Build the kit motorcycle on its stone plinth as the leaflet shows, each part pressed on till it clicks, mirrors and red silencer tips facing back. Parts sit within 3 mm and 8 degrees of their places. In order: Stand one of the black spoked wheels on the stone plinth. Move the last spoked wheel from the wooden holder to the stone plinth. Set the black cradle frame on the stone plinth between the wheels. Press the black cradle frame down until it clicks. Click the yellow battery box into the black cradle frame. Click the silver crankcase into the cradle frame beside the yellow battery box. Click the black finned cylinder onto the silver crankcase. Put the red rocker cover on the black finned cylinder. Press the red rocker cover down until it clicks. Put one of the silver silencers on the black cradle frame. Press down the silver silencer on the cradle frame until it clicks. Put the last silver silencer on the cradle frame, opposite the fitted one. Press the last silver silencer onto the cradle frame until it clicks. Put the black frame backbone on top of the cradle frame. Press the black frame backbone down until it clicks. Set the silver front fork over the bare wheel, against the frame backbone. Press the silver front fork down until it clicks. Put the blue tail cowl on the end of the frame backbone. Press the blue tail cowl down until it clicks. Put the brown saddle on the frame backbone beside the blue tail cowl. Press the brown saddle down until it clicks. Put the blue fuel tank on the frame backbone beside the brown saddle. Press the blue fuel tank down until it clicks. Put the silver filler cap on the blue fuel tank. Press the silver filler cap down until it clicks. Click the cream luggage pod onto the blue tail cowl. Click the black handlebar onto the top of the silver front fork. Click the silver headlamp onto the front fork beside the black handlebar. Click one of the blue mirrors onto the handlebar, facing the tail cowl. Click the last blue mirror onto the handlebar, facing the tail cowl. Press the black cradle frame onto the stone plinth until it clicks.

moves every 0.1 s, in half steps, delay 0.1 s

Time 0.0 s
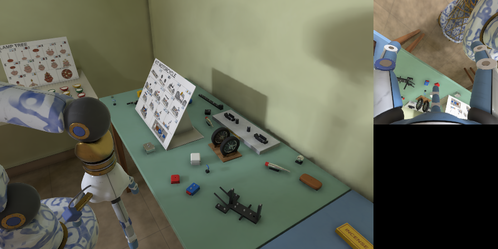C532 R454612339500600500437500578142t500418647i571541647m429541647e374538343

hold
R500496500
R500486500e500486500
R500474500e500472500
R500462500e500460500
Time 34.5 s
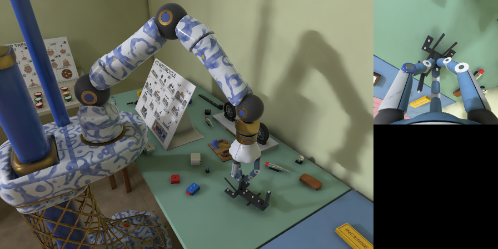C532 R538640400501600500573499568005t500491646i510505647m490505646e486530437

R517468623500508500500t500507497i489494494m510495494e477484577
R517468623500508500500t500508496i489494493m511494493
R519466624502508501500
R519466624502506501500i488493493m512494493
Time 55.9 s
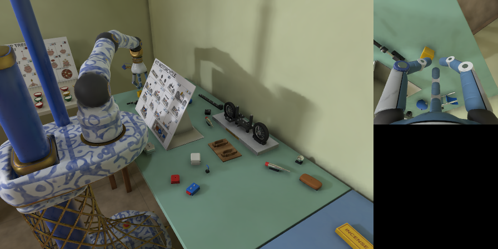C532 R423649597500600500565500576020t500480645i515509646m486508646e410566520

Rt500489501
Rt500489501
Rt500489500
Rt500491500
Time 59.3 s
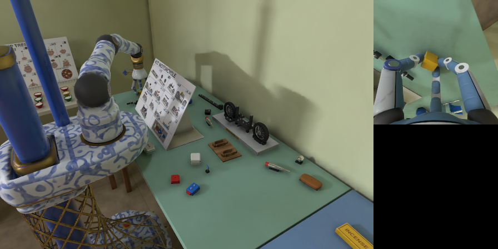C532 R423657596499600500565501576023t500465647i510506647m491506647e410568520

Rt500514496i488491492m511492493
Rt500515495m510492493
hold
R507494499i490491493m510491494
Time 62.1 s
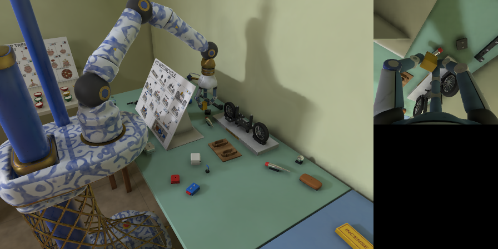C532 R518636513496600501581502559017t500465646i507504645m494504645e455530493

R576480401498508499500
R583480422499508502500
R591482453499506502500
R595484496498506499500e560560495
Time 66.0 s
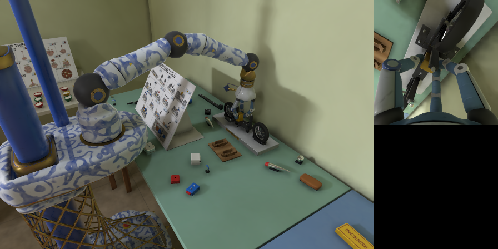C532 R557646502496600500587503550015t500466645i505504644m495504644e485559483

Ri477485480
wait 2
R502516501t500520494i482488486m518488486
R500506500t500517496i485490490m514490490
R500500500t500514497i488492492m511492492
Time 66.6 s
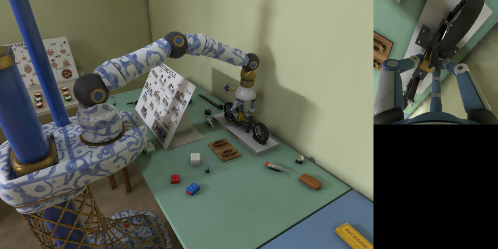C532 R557646502496600500587503550015t500466645i505505644m495504644e485559483

R500496500t500512498i490493494m509493494
R502494501t500511498i492494495m508494495
R502494501t500510497i493494495m507494495
R502494501t500509498m507495496
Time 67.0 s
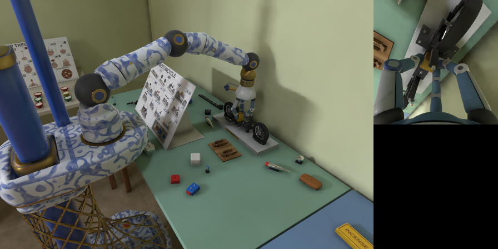C532 R557645502496600500587503550017t500466647i506505645m494505645e485558483

Ri494495496m506495496
Rt500508498
Ri495495496m505495496
R500496500t500495500i503500500m497500500
Rt500493501
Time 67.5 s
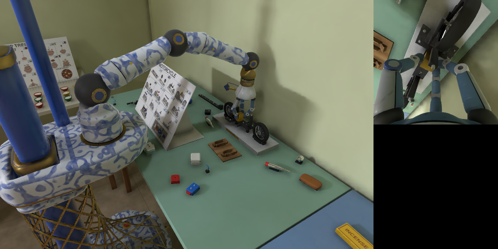C532 R558645502497600501587503550019t500464647i507505645m494505645e484557483

hold
Rt500493501i503500500m498501500
Rt500493501i503500500m498500500
Rt500493500m497501500
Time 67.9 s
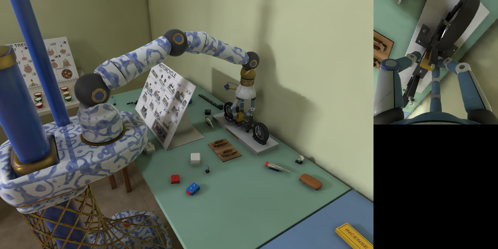C532 R558644502497600501587503550028t500455648i510506645m491506645e484557483

Rt500494500i503500500m497502501
Rt500495500i504501501m497502501
Rt500495499i504501501m496502501
Rt500495499i504503502m497502501
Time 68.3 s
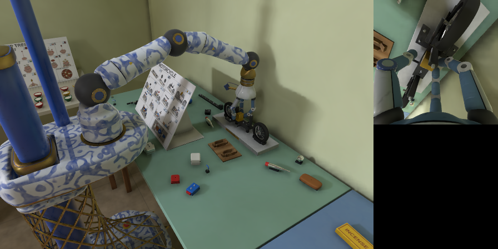C532 R558644502497600501587503550038t500448648i513506646m487507646e484557483

Rt500496499
Rt500495499i501502500
Ri500501500
hold
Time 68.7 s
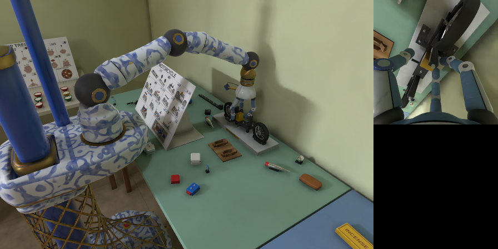C532 R558644502497600500587503550045t500443647i515509646m486509646e484557483

R500496500
R500490500
R500482500
R500474500
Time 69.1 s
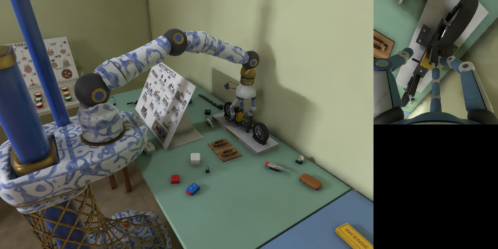C532 R558642502497600501587503550046t500442647i515509647m486509646e484556483

R500462500
R500452500
R500448500e489480499
R498452499
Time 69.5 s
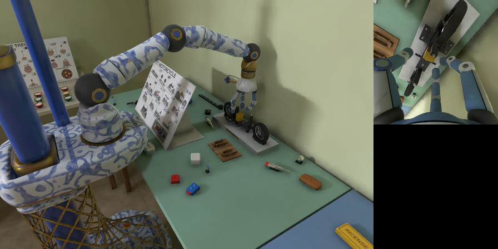C532 R558633502497600501587502550046t500442647i515509647m486509646e483552483

R499464502
R500476500
R500488500
hold
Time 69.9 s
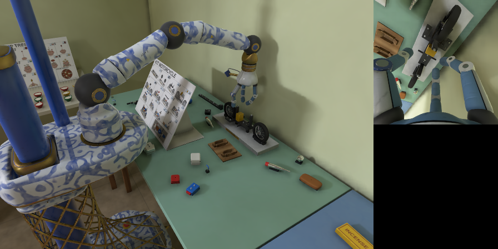C532 R558628502497600500587503550046t500442647i515509647m486509646e482550482

hold
hold
B496500500
B483500500
B467500499
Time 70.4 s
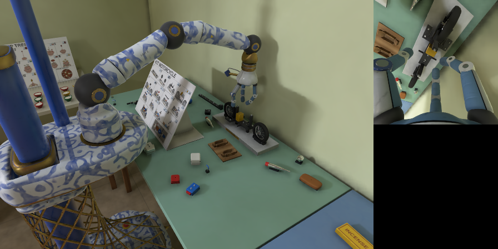C532 R556628501496600500587503550046t500442647i515509647m486509646e480550481

B455499499
B452499499
B458500499
B470500499
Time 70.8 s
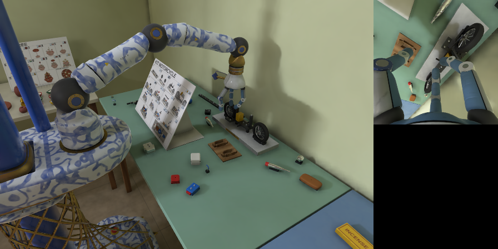C532 R539627491497600501587503550046t500442647i515509647m486509646e464550471

hold
hold
hold
hold
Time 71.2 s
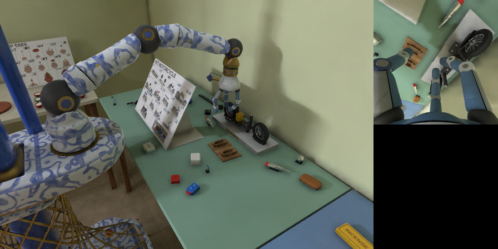C532 R537628489496600500587503550046t500442647i515509647m486509646e461550470

hold
hold
hold
hold
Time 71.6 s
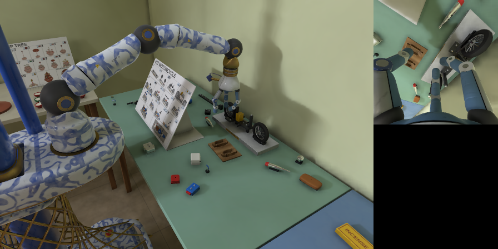C532 R536628489497600500587503550046t500442647i515509647m486509646e461550470

R495486496
R488470492
R478444485
R468422478
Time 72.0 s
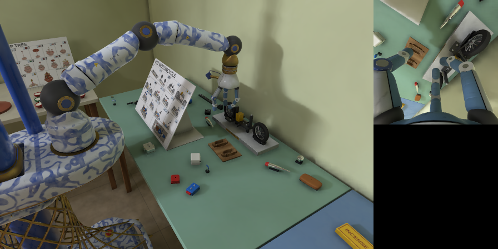C532 R534622488497600501587502550046t500442647i515509647m486509646e458544469

R460398472
R455386470
R445386466
R436396463e432424481
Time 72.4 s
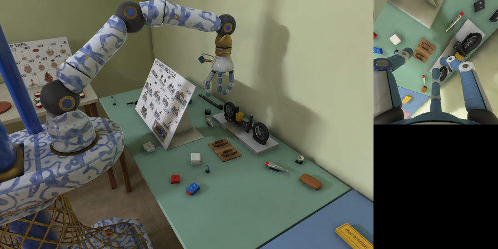C532 R525600481497600501587502550046t500442647i515509647m486509646e447527466

R420418458
R406442456498500499500
R393472454
R385498457
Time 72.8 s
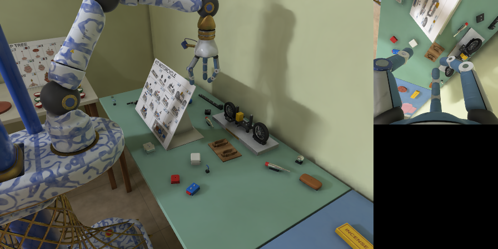C532 R509587474499600501587500550046t500442647i515509647m486509646e433514461

R390530466
R400556473497500501500
R418582481
R431602487
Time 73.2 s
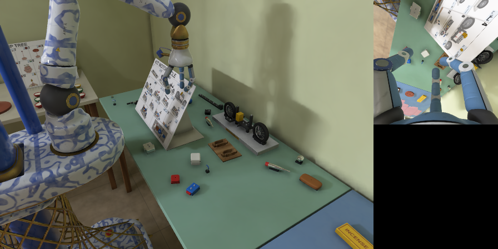C532 R487595467500600501587500550046t500442647i515509647m486509646e416503449

R441614494e499506522
R444618498500500500500e508514535
R442616501e514518540
R437614502e521520541
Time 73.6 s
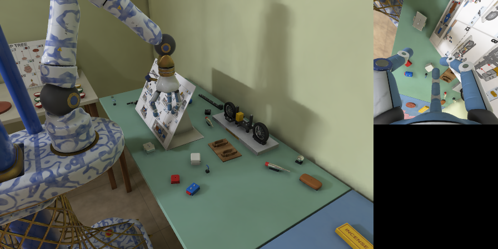C532 R475620466499600500587501550046t500442647i515509647m486509646e415503452

R435608502e526524539
R436600501501500498500e533526533
R444584498e537524524
R456566495e540522514
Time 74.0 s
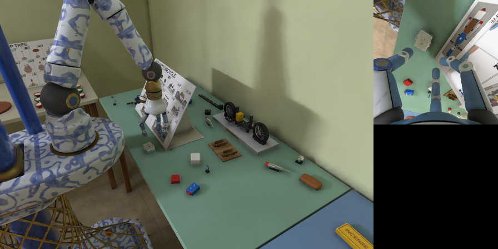C532 R460644466500600500587500550046t500442647i515509647m486509646e422510462

R473544496
R487524499
R496508500
hold
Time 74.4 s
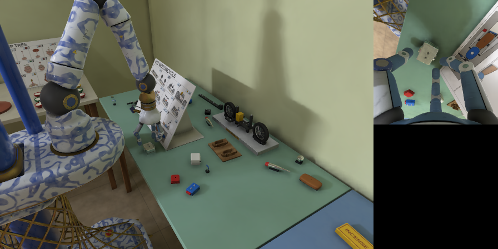C532 R457651466500600500587500549046t500442647i515509647m486509646e427512463

R500500500
hold
hold
R502508501
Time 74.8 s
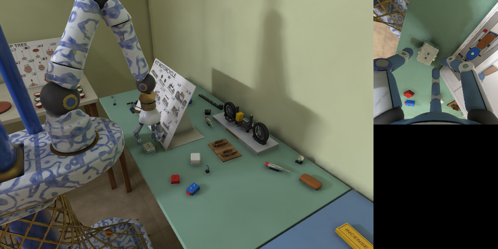C532 R457651466500600500587500550046t500442647i515509647m486509646e427512463

R503518499
R504532497
R503540499
R501534498
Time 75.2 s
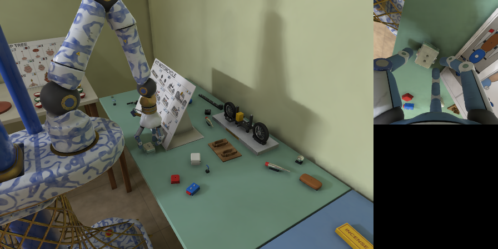C532 R457657465500600500587500549046t500442647i515509647m486509646e435516463

R500520500
hold
hold
hold
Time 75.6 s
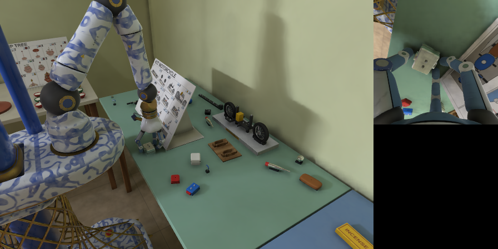C532 R457660465500600500587500550046t500442647i515509647m486509646e438518463

Rt500505500i498498500m502499500
Rt500507500i496497500m504498500
Ri496497500m504497500
Rt500505500i495498500m504497500
Rt500505500i495498500m504497500
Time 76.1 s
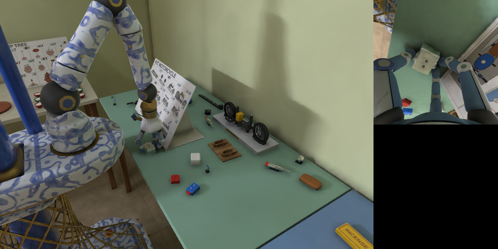C532 R457660465500600501587500550037t500448647i512507647m489507647e438518462

Rt500501500i495497500m500499500
Rt500503500i496497498m504497498
Rt500509499i491494493m510494493
Rt500515498i487491490m516491490
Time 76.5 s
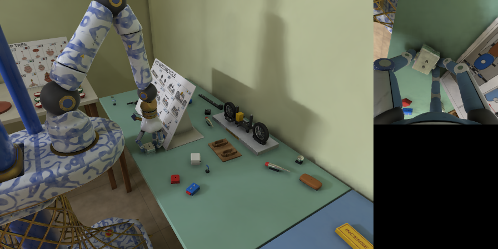C532 R457660465500600501587500550032t500448647i508506647m490506647e438518462

Rt500517498i488491491m513492491
Rm511492493
Ri489491493
Ri490490492
R503490499m510491493
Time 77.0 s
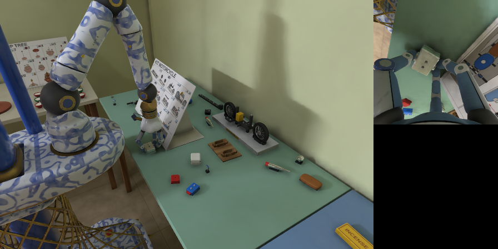C532 R457660465500600501587500550028t500450647i506505645m494505645e438518462

R506476501
R519454507
R534434512t500515498i491489493
R549412510
